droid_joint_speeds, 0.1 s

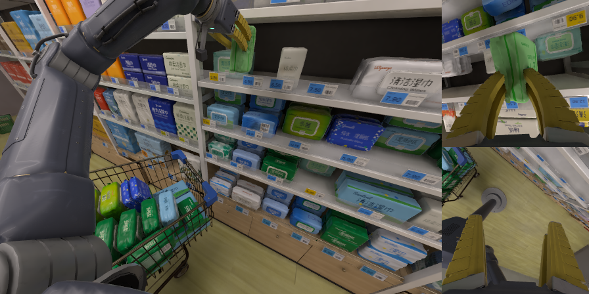R joints 152 26 -124 74 -89 135 143, 514 -228 1511, 0 0 -100, 42 -91 0, 110. L joints 118 49 -76 110 97 -89 74, 645 224 1488, 88 -22 -43, 27 96 7, 29. Camera 99 37 1500, 73 34 -60, 42 -91 0

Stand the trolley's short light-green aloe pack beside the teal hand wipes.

[0.00, 0.00, 0.00, 0.00, 0.00, 0.00, 0.00, 0.00, 0.00, 0.00, 0.00, 0.00, 0.00, 0.00, 0.00, 0.78]
